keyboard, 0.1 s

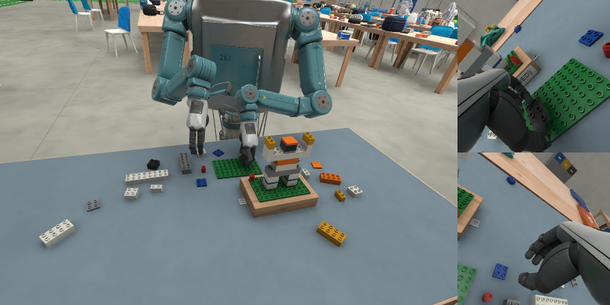R -65 396 587, 0 100 0, -11 0 -99, 25, tips 15 27 124, 24 66 126, 6 67 125. L 87 501 670, 0 100 0, -22 0 97, 20, tips 16 -22 107, 17 -70 108, 7 -45 65. Base. Camera 524, 3 57 82, 100 -6 0

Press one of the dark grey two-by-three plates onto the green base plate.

L> f3 x15
